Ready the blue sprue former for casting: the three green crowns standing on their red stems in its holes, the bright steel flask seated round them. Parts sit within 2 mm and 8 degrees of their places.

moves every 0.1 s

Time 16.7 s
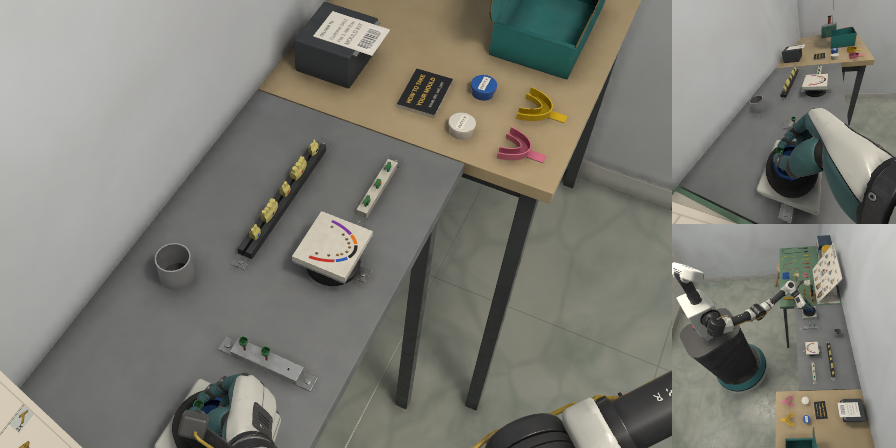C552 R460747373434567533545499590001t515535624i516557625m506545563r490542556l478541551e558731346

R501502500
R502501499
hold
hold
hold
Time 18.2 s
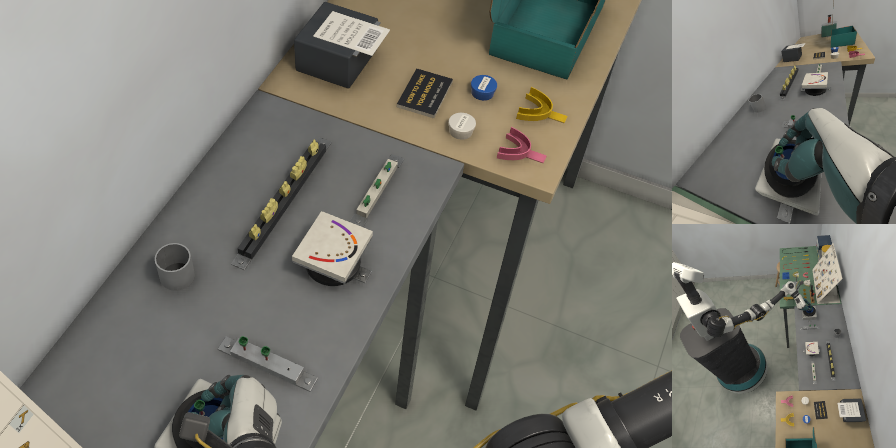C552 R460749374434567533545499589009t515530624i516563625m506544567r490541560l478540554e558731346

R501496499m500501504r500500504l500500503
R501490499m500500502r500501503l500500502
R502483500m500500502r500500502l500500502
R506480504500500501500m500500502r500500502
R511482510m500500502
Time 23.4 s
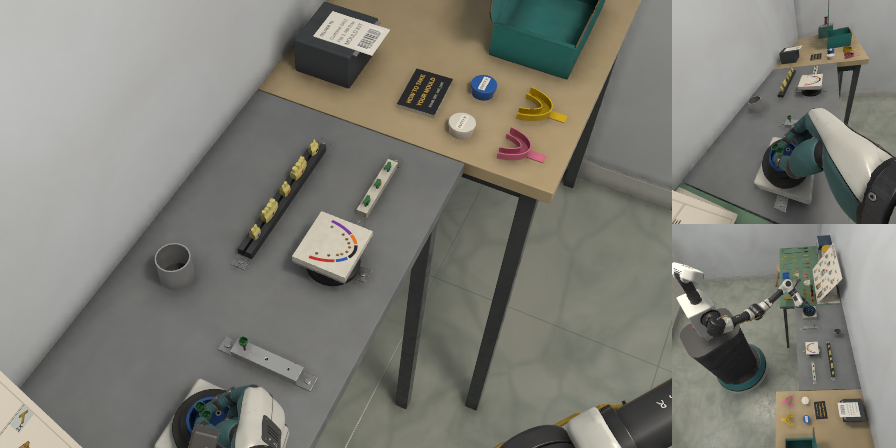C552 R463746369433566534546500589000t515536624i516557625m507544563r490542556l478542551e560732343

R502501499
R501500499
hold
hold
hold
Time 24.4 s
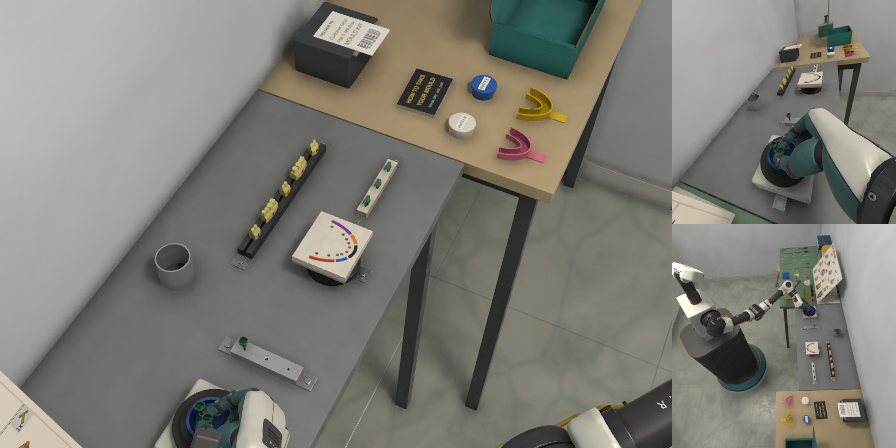C552 R463748369433566534545500589000t515536624i516557625m507544563r490542556l478542551e560733343

hold
hold
Rt501507498i501492497m500501500
Rt500502499i500497499m500501500
Rt500499500i500501500m500499500
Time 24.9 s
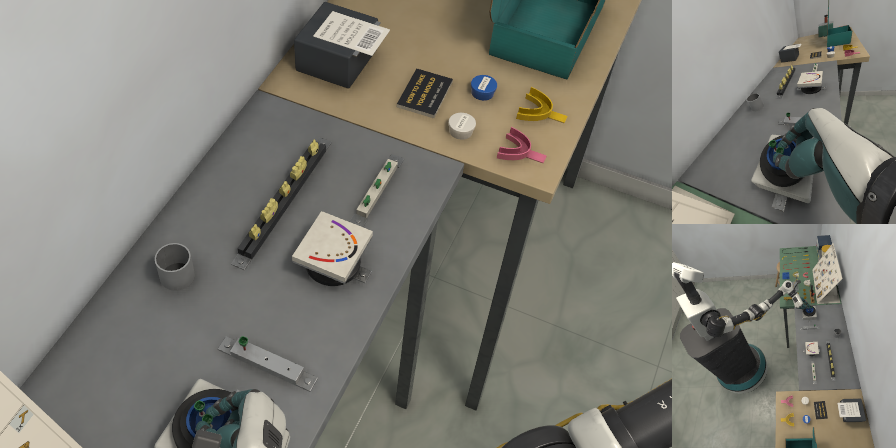C552 R463748369433565535545500589001t516535624i516557625m507545563r490542556l478542551e560733343

Rt500497500i500503500m500499500
Rt500496500i500505500
hold
Ri499503500m500500502r500500503l500498503
Rm499499507r500499503l500499503
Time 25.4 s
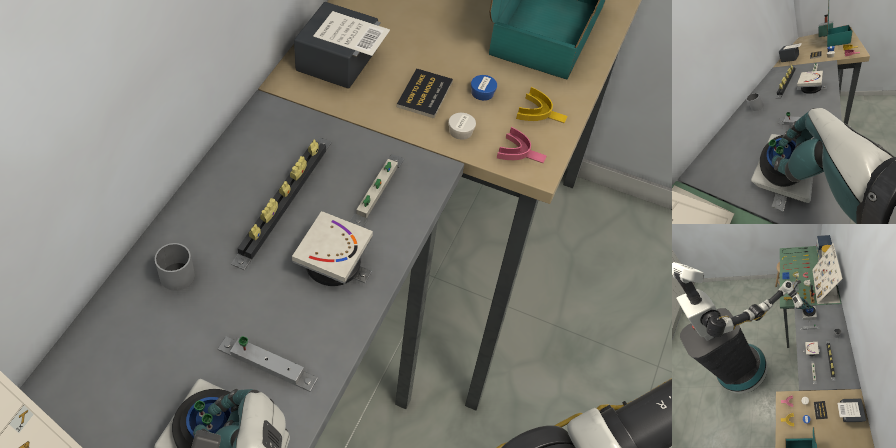C552 R463749369433566534545500589008t515531624i516563625m507544563r490542556l478542551e560733343

Rm499499506r500498507l501498506
Rl500499504
R502496499m500500502l500500503
R502489500m500500502r500500502l500500502
R502483501m500500502r500500502
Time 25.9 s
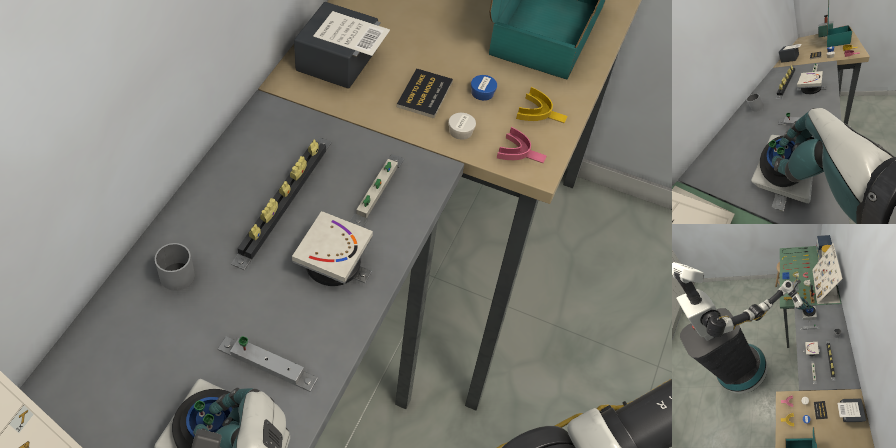C552 R463747369433566534545500589008t515531624i515564625m506543570r490540564l478540557e560733343

R502480507m500500502
R503482515500500501500m500500502r500500502l501500501
R505489530501500501500m500500502
R507497542501499502500m500500502l500499501
R509505549501499502500m500501502
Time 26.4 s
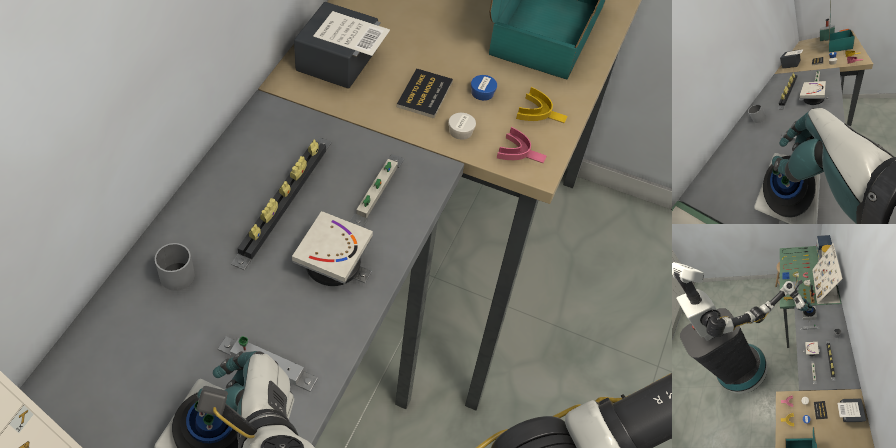C552 R465742380432564534545500589008t515531624i515564625m506542572r491540566l479539559e561737349

R511510550501500502500
R514520546
R515529539501500501500
R512533528
R508531518
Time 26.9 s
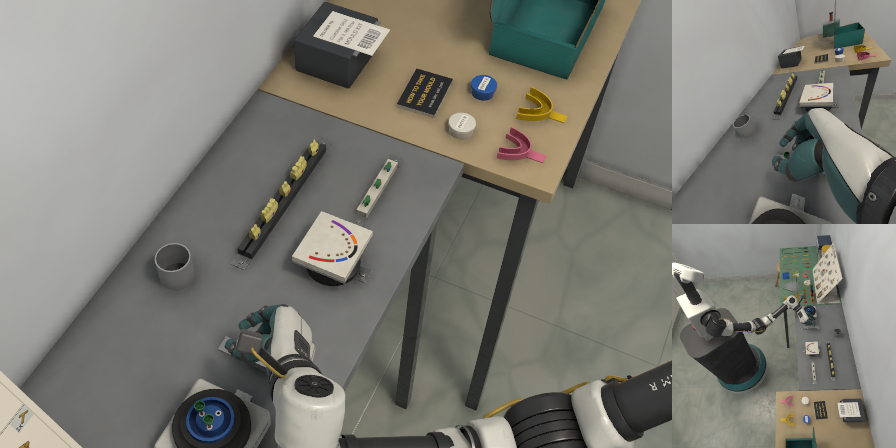C552 R470752401430563535544500590008t515531624i515564625m506543574r491540566l478539560e568750363

R504524508
R502517503
R501507500
R501501499
hold
hold
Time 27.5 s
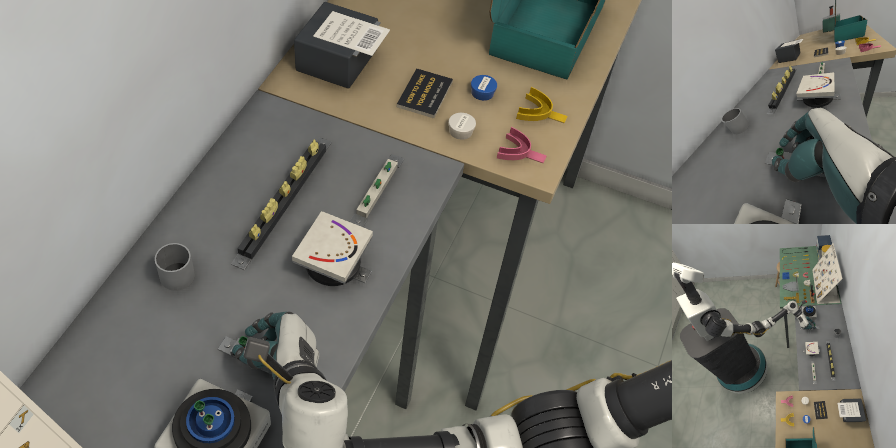C552 R471762405430563535545500589008t515531624i515564625m506543574r491540566l478539560e570752365

hold
Rt500504500i501495500
hold
Ri501495500
Rt499504500i500495500
Rt500501500i500497500
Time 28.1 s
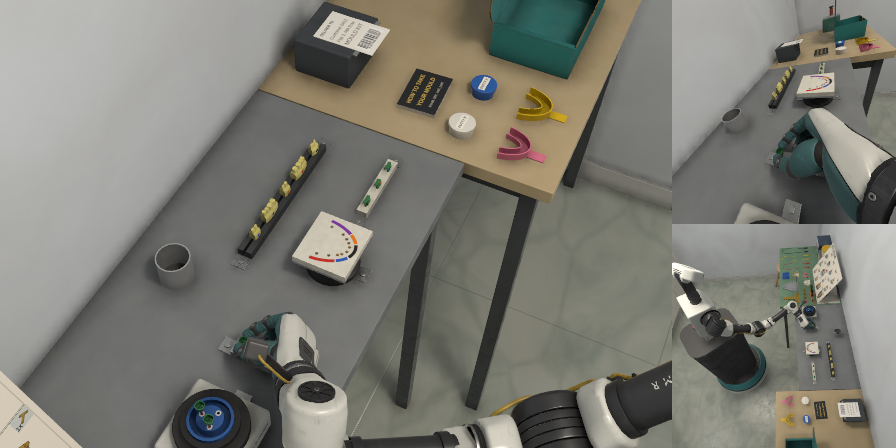C552 R471762405430563535545500589002t515534625i516558626m506543574r491540566l478539560e570752365

Rt500503499i500496499r500500499
Rt501507497i501493497m500500498r500500497l501501498
Rt501511496i502490496m500500497
Rm500500497r500500497l501501497
R501494500t501511497i502490497m500500497r500500497
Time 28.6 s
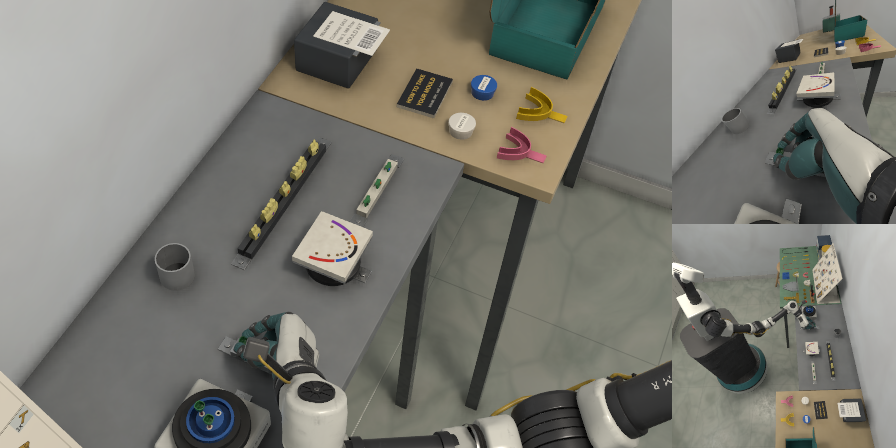C552 R471762405430563535545500589000t515535624i516557625m506543571r491540563l479540557e570752365

R501491500m500500497l500500498
R501488499m500500497r499500497l500500498
R501487498500499500500
R501478497500495500500t501510497i501489496m500500497r500500497l500501498
R501470496500491500500
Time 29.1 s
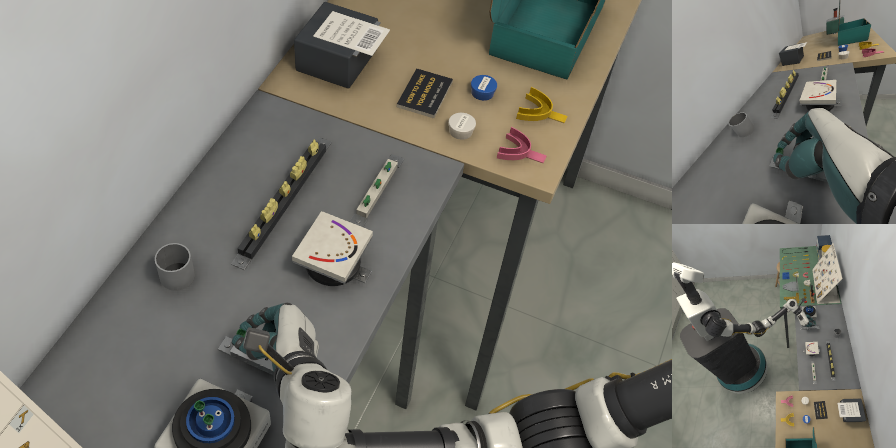C552 R471754404429563532541500591000t515535624i516557625m507544567r490540559l479541554e569752365

R501462493500487500500m500500497r500501498l500501498
R500460490501484500500
R499464485501482500500
R498473482500482500500m500501498r500501499l500501498
R497482479500482500500
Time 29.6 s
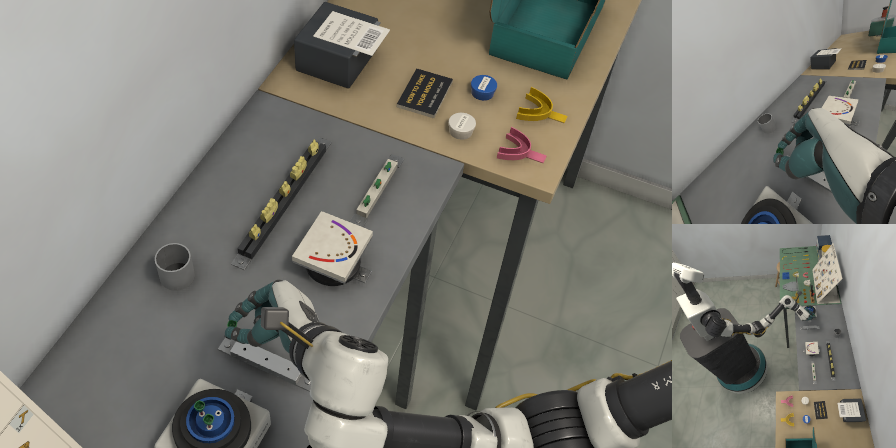C552 R469738397423563510513500599000t515535624i516557625m507544563r490541557l478542551e570753365

R497488478500482500500
R497494476500482500500r499501499
R497496475500481500500
R497497475500481501500
R496498476500482501500
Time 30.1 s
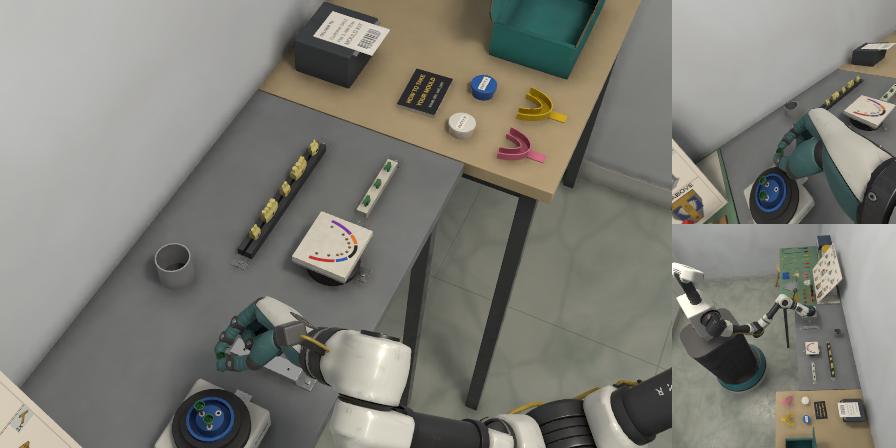C552 R467736384424563485481499598001t515535624i516557625m507545563r490542556l478542551e573755363

R496501477500483500500
R497503479500483500500
R498508484500485500500
R499513490500487500500
R499516495500490500500
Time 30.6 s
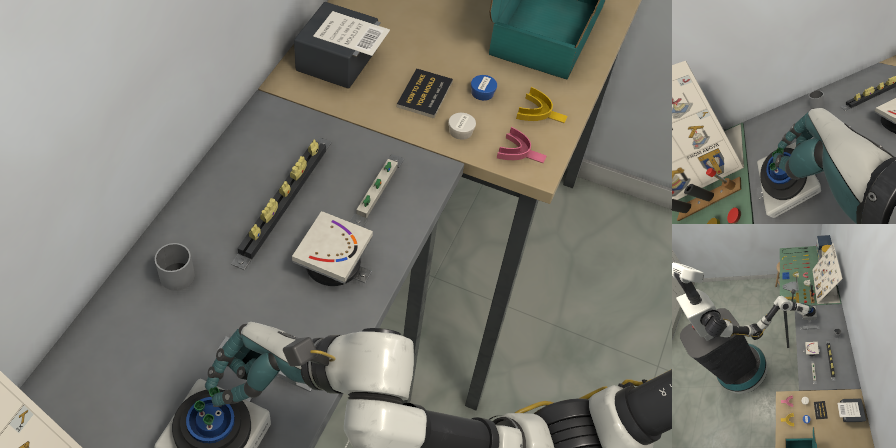C552 R466740376430563467458499591001t515535624i516557625m507545563r489542556l478542551e576757364

R500514498500493500500
R501508499500496500500
R502502499
hold
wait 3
R501499500
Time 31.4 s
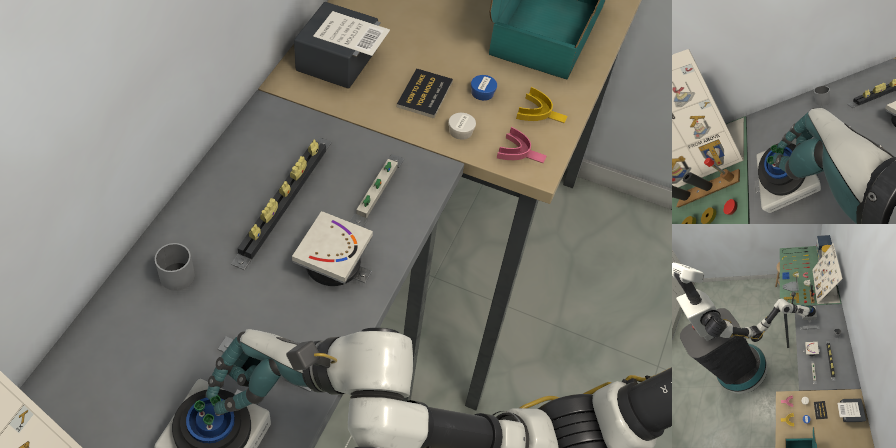C552 R466745375432563462451500587001t515535624i516557625m507545563r489542556l478542551e578759367

R501500500
R501501500
R501501499
R501501499
hold
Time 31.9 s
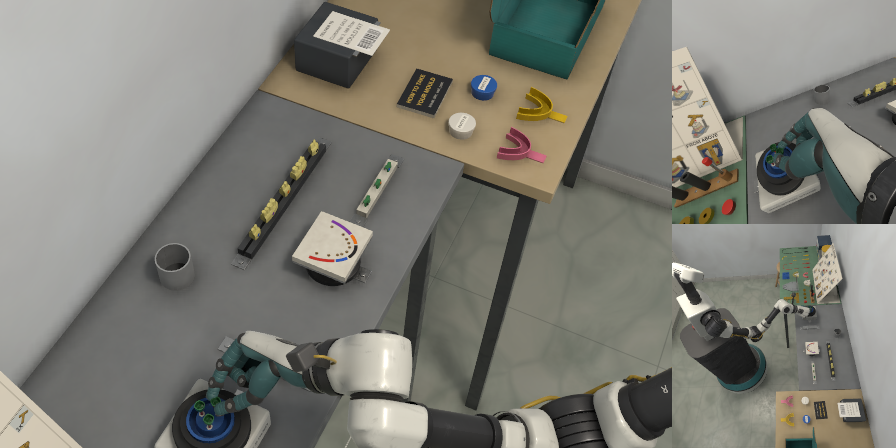C552 R466746375432563463451500587001t515535624i516557625m507545563r489542556l478542551e579760367

hold
hold
R501501499
R501503499
R501504499
R501502499
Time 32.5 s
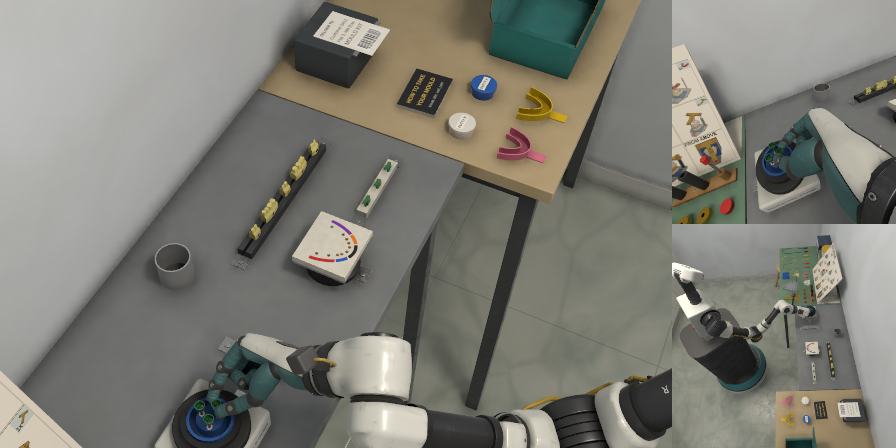C552 R465748375432563463451500587001t515535624i516557625m507545563r489542556l478542551e579760367

R501501499
hold
hold
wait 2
Rt500507498i501493498
Rt500502500i500498500
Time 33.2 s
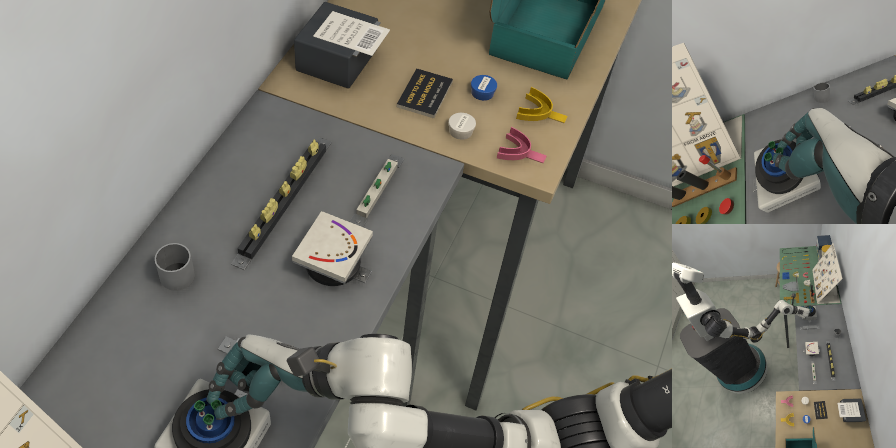C552 R466748375432563463451500587001t516535624i516557626m507545563r489542556l478542551e580760367

Rt500498500i500502500
Rt500496500i500503500
Rt500493500i499508500m500500501r500500501l500500501
R502497499t500481500i499519500m500499505r500500503l500498504
Rt500473500i500528499m500499504r500499504l501497504
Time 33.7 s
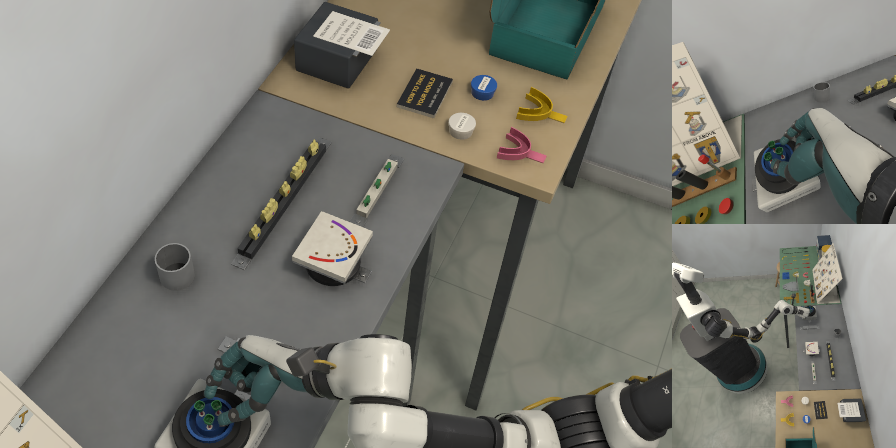C552 R466749375432563463451500587015t515526624i515567626m507544564r490542557l478542552e580761367

Rt500479500i500522499m500499507r500498507l501499503
Ri500512500m500500506r500500504l501498503
Rm500500506r500500504l501498503
Rl501499503
Rr500500502
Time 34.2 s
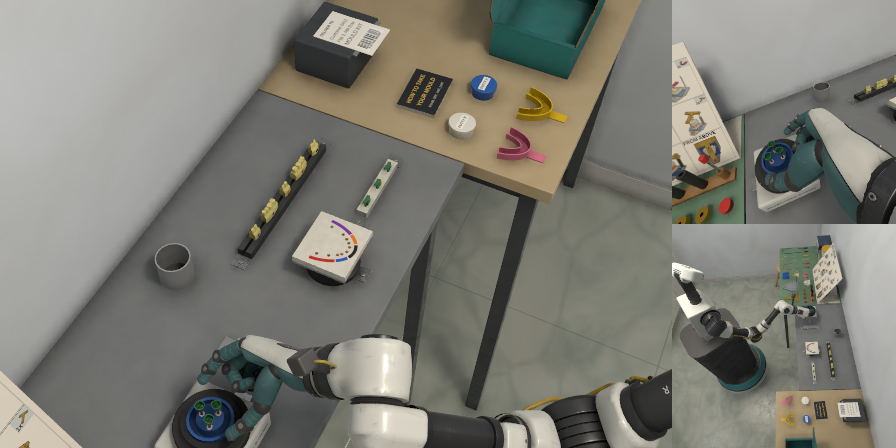C552 R466749375432563463451500587047t515505624i515589626m507543574r490541564l479538558e580761367

Rr500500502
Rl500500501
R501495499r500499501
R501489499l500501501
R501482501
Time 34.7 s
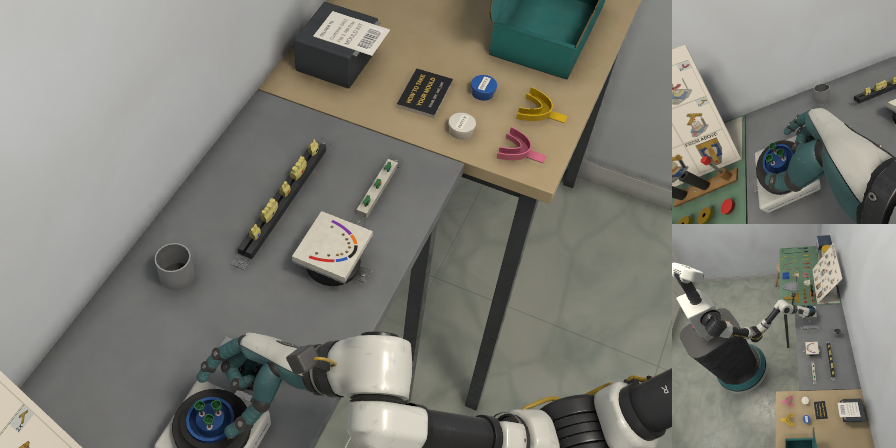C552 R466746375432563462451500587047t515505624i515589626m507543574r490540566l479539559e579760367

R499478505
R497478512500501500500
R493484525500502500500
R490492536500503499500
R487496546501504499500
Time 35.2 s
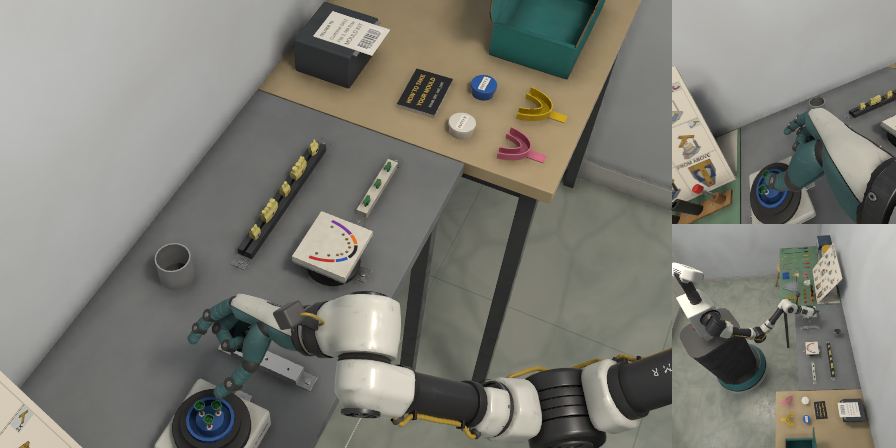C552 R462739387431564464454500589047t515505624i515589626m507543574r490540566l479539560e574756375

R486497549501504500500
R485500551500504500500
R485502550500503500500
R486506550500503500500
R486508549501502500500
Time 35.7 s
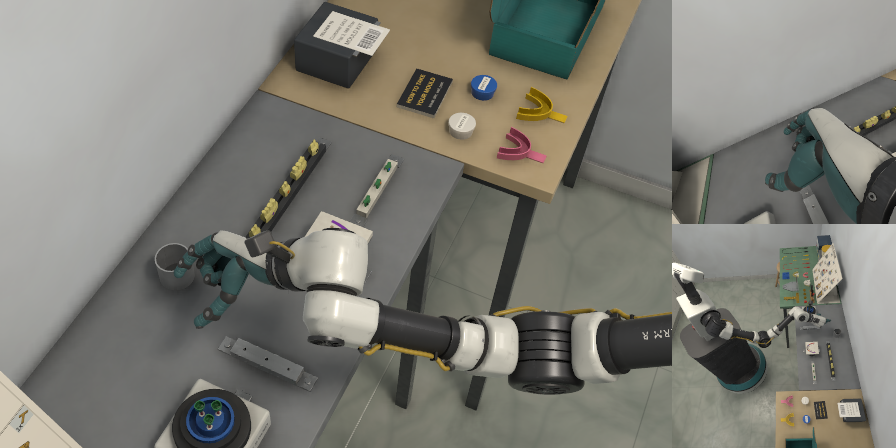C552 R454741410430564468459500591047t515505624i515589626m507543574r490540566l479539560e570748392

R486512549
R486514548
R487516546500501500500
R489515540
R492512530
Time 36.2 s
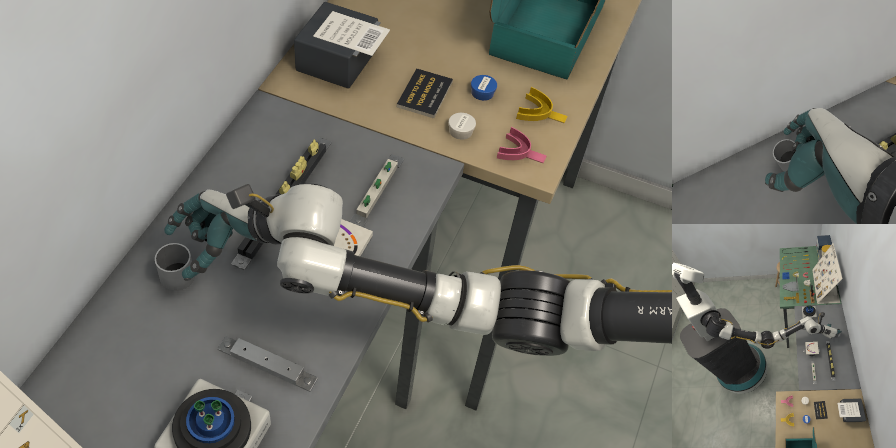C552 R446750436430564469460500592047t515505624i515589626m507543574r490540566l479539560e566739401

R495507518
R499502508
hold
R502498499
hold
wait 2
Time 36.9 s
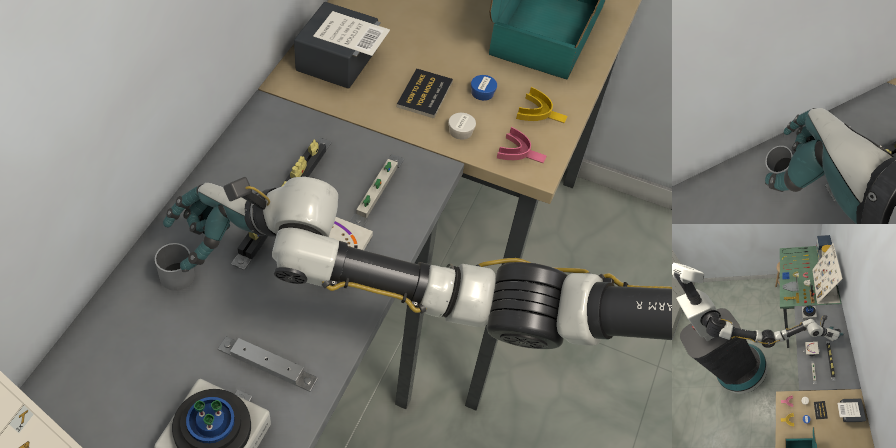C552 R445752440430564469460500592047t515505624i515589626m507543574r490540566l479539560e564735402

R501498498
hold
hold
hold
R501502498
R499508497
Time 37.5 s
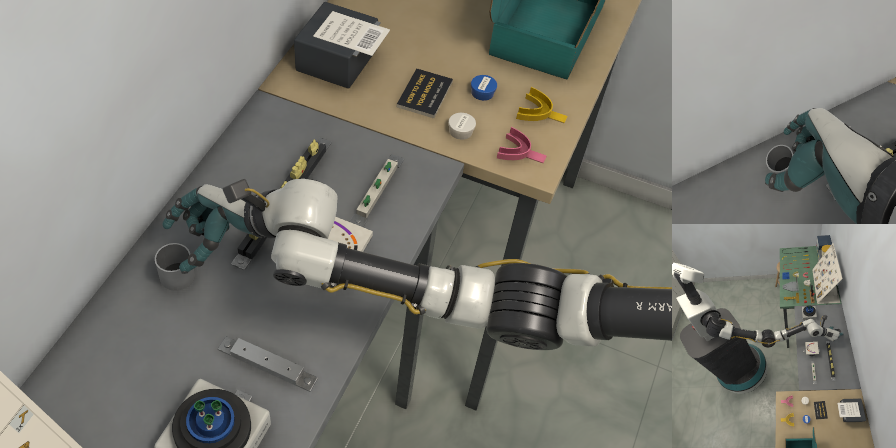C552 R445752440430564469460500592047t515505624i515589626m507543574r490540566l479539560e564735401

R498515497
R497518497
R497517497
R498512497
R500506498
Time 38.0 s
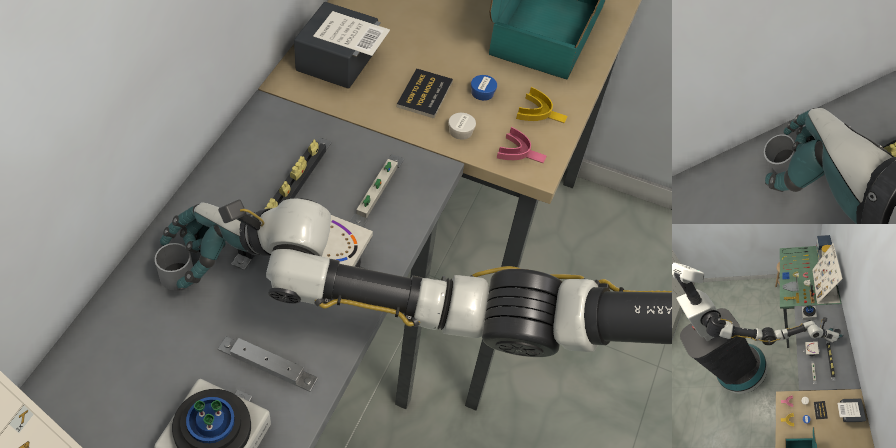C552 R443761439430564469460500592047t515505624i515589626m507543574r490540566l479539560e562734398

hold
hold
Rm499500501
hold
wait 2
R502497500
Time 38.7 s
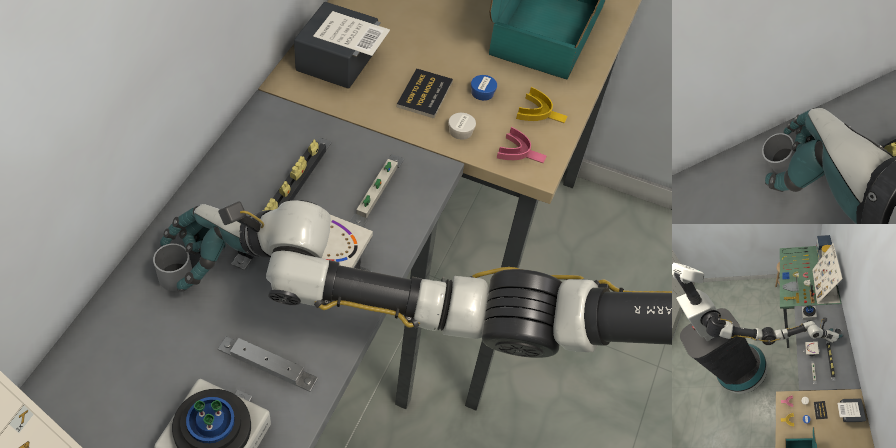C552 R443762439430564469460500592047t515505624i515589626m506543575r490540566l479539560e561734398

hold
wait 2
Rt500505500i500497500
hold
Rt500505500i500497500
Rt500504500i500497500
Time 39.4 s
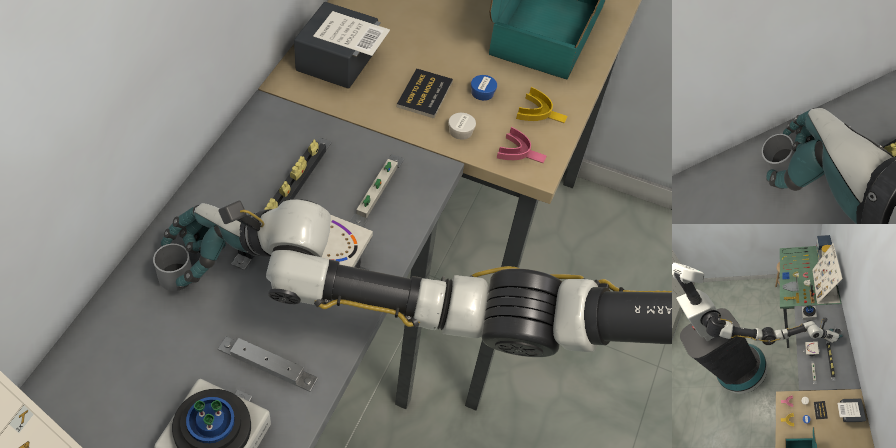C552 R443762439430564469460500592039t516510624i515585626m506543575r490540566l479539560e561734398

Rt500504500i500496500
Rt500504500
Rt499503500i500496500
Rt500503500i500496500
Rt500503500i500496500
Rt500499500i500495500
Ri500495500
Rt500505499i500495499m501500499
Rt501517498i501487498m501500497r500500497l500500498
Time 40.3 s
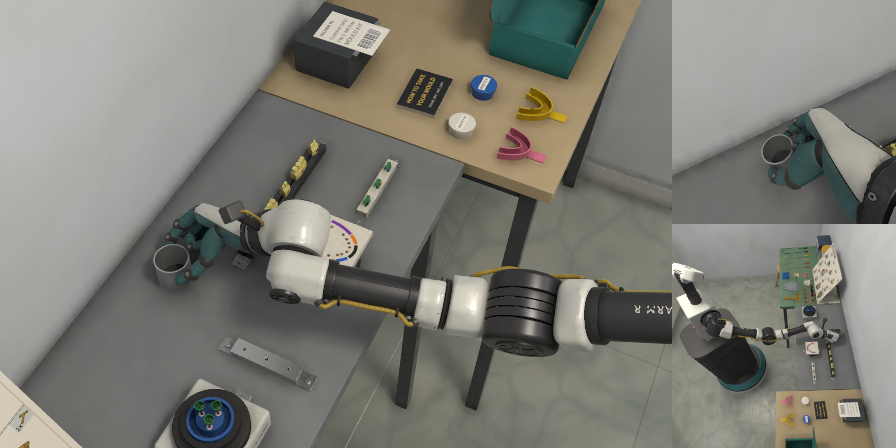C552 R443762439430564469460500592031t515514624i515577625m506543574r490540566l479539559e561734398

Rt501526495i502479495
R502496499t502527494i503476494m500500497r500500497l501500497
R502489498t502528494i503474494m500500497r500500497
R503480497m500500497r500500497l501501498
R503465495m500500497r500500497l501501498
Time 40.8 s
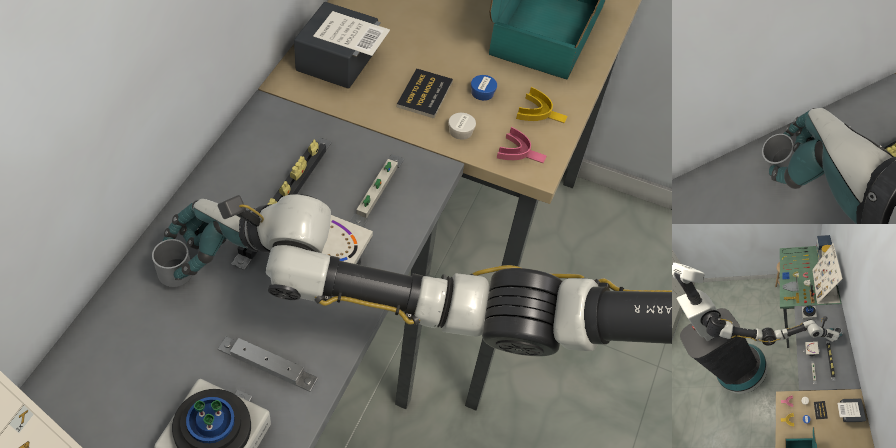C552 R443757438430564469460500592028t515517624i515577625m507543569r490540561l479540555e562735399

R504455492m500500497r500500497l500500498
R507456483m500500497l500500498
R510466473500501500500m500500497r500501497l500500498
R514477460500502500500
R516482450500502500500i503473493m500501498l500501498
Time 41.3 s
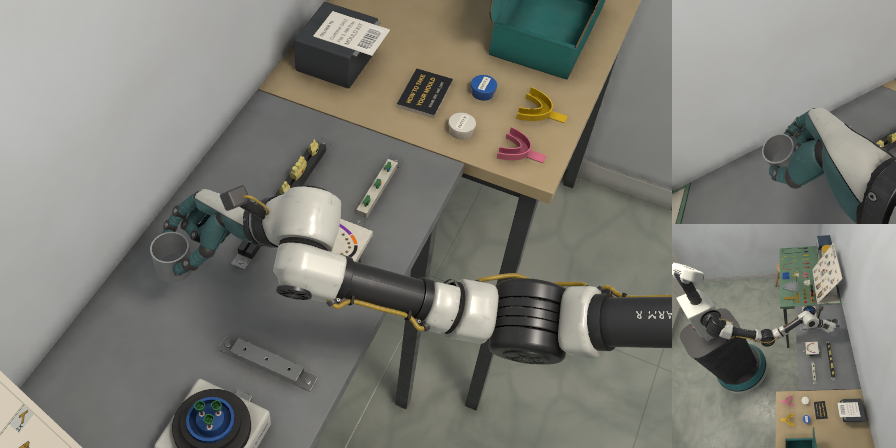C552 R447741426429564471462500593028t515517624i515577625m507544565r490541558l479540552e564738398

R518487444500502500500
R518487444500502500500m500501498r500501499
R518488444500502500500
R518489444500502500500
R517492445500502500500r499501499
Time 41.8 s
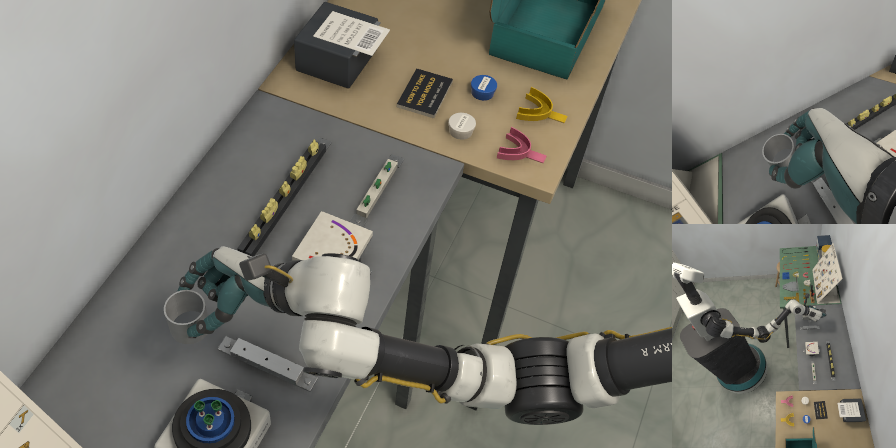C552 R456736398428565474466500594029t515517624i514577625m507545563r490542557l478541551e567748382

R517493446500502500500
R516495448
R516497451500501500500
R513498461
R509498472
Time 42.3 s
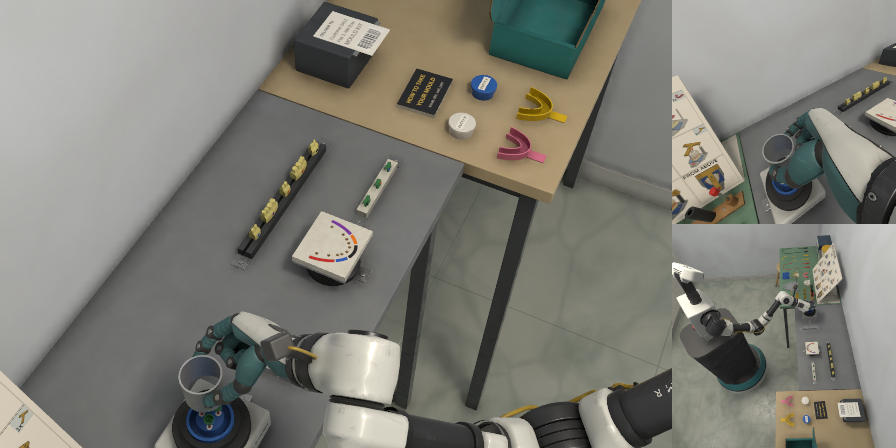C552 R463735377428565476468500595029t515517624i514577625m507545563r489542556l478541551e570752361

R505498485
hold
hold
hold
hold
R500500499
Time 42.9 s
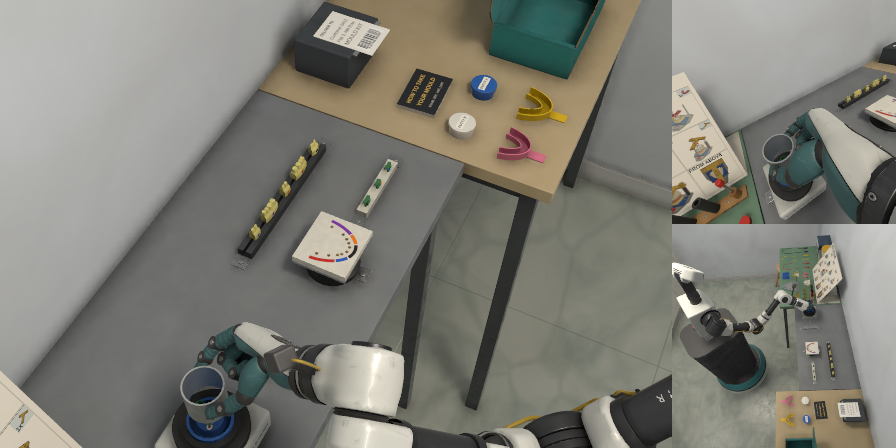C552 R464735373428565476468500595029t515517624i514577625m507545563r489542556l478541551e571752358

R499504499500500499500
R499510499501500497500
R499512499502500495500
R500514498502500494500
R501512498502500495500
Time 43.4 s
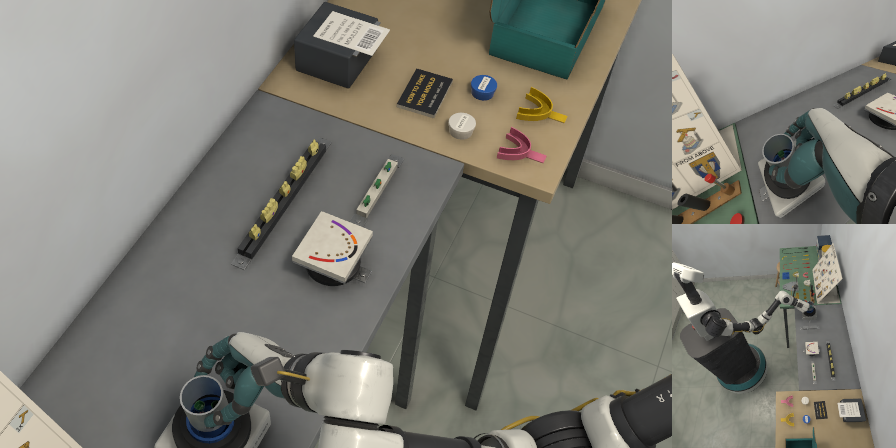C552 R463740373432569477468500595029t515517624i514577625m507545563r489542556l478541551e571752358

R502510499
R502506500
R500503500
R499501499
R499500498
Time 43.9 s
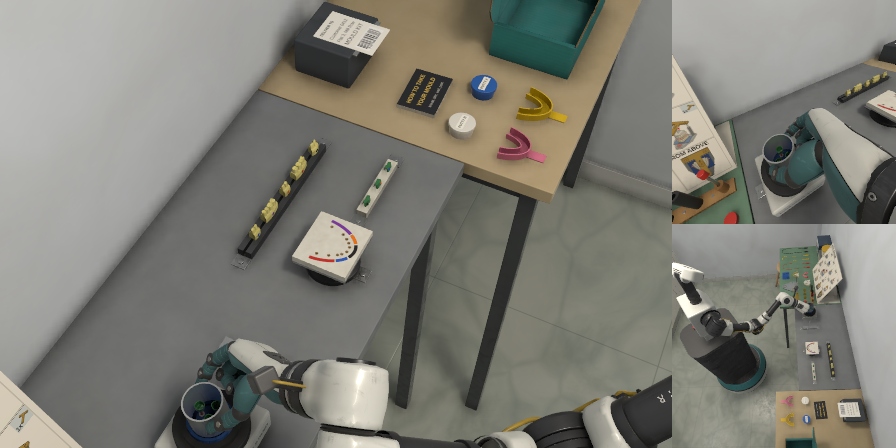C552 R462745373433571478468500595029t515517624i514577625m507545563r489542556l478541551e572753358

R500499498500500501500
R501500499499500503500
R503501500498500504500
R504502500498500506500
R505501500498500506500
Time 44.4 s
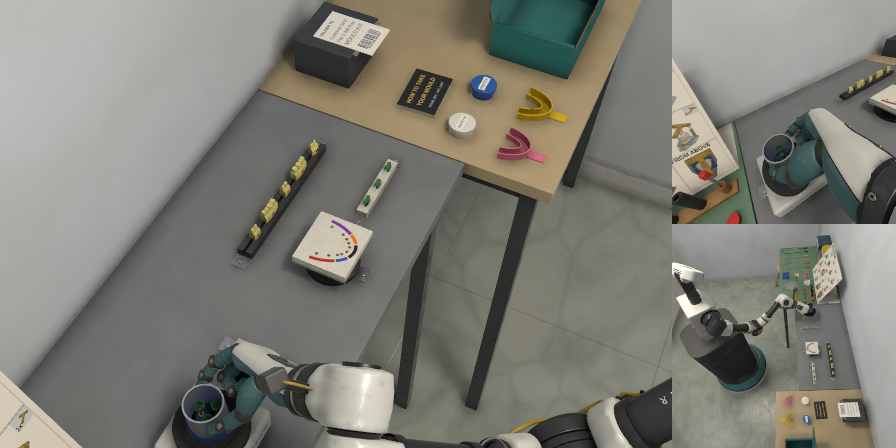C552 R463746373429566476468500595029t515517624i514577625m507545563r489542556l478541551e574755358

R504500500499500504500
hold
R501498499500500501500t501527493r500501500l500501500
hold
hold
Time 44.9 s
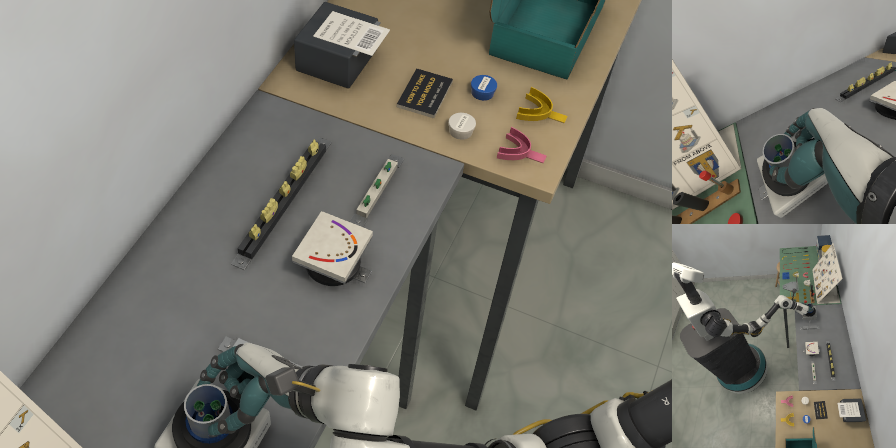C552 R463746373427564476468500595029t514517624i514577625m507545563r490543556l478542551e576757359

R502500500500500501500
R503502500499500502500
R503502500
R502501499
R501500499500500501500
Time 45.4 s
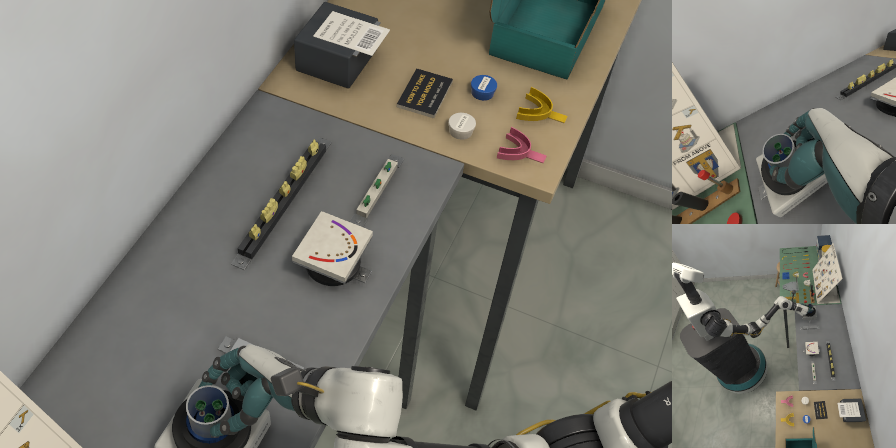C552 R463748373426562475468500595029t514517624i514577625m507545563r490543556l478542551e577758359

hold
hold
Rt501520496i503480496
Rt500507499i501493499
Rt500499500i500501500
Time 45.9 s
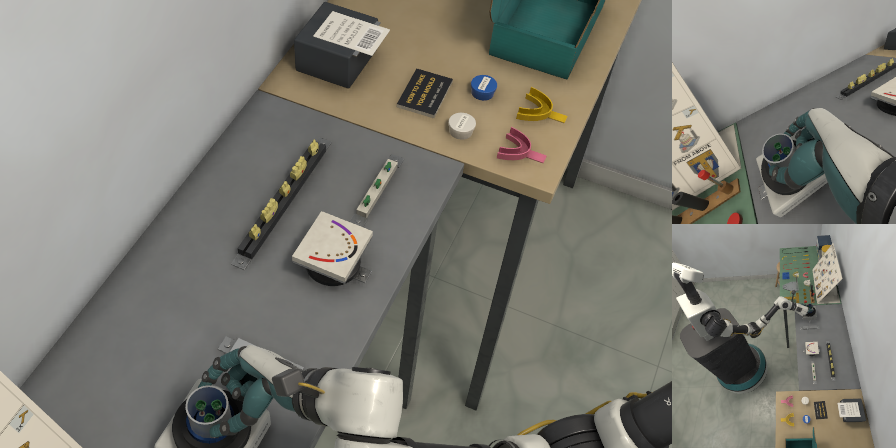C552 R463748373426562475468500595030t514517624i514578625m507545563r490543556l478542551e577758359

Rt500497500i500503500
Rt500495500i500504500
Rt500488500i500511500m500499505r500499502l501498503
Rt500491500i500508500m500499506r500498506l500499503
Ri500504500m500500506r500499504l500499504
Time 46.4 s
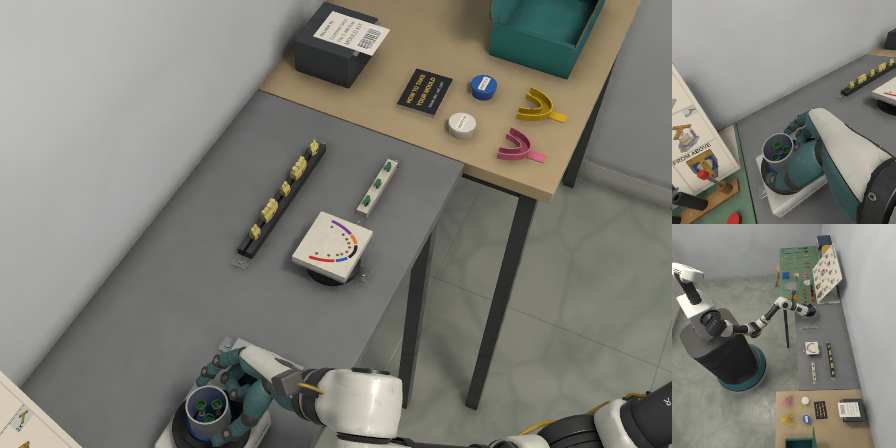C552 R463748373426562475468500595046t514506624i514588625m507544568r490541560l478541554e577758359

Rt501500500m500500506
Ri501499500m500500505r500500502l501498504
R501496499m500500504
R502490500r500500502l501499503
R504481500r500500502
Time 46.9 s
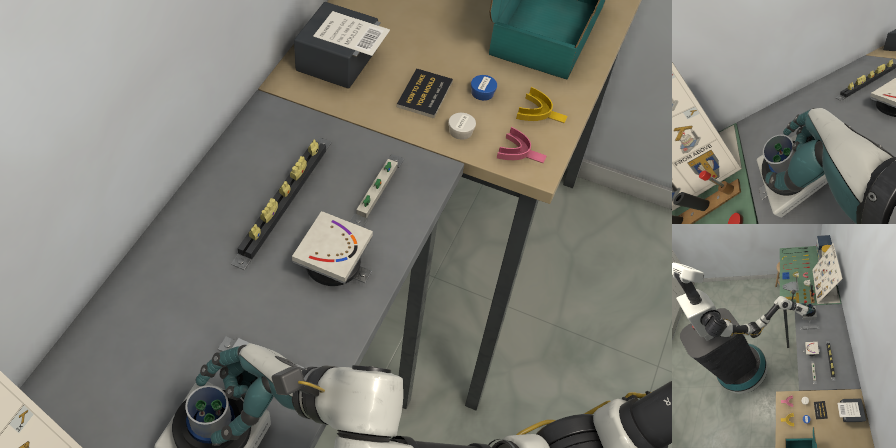C552 R464746373426562475468500595045t515506624i515587625m507544574r490541563l479539559e577758359

R510471502r500500502
R517464504r500500502
R526461508
R531462509r500499501
R527470508
